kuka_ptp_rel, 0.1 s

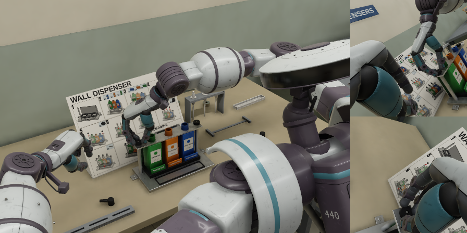R joints 127 14 -86 110 68 -68 50, 606 251 957, -1 1 -100, 63 78 0, 12, tips 20 42 152, 35 76 155, 7 71 153. L joints 121 116 -87 125 154 -38 -69, 504 451 1014, 42 -41 -81, -58 57 -58, 4, tips 21 -41 153, 24 -76 155, 8 -54 93. Torso joints 315. Base. Camera -383 575 1671, 77 -36 -52, -43 -90 -2

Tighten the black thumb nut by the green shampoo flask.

R: PTP_REL {A1 0.33, A2 -0.75, A3 -0.24, A4 0.51, A5 -1.84, A6 -2.95, A7 5.77}
R: GRIP(0.0)
R: SET_index({index_x -0.2, index_y -1.4, index_z -0.3})
L: GRIP(4.4)
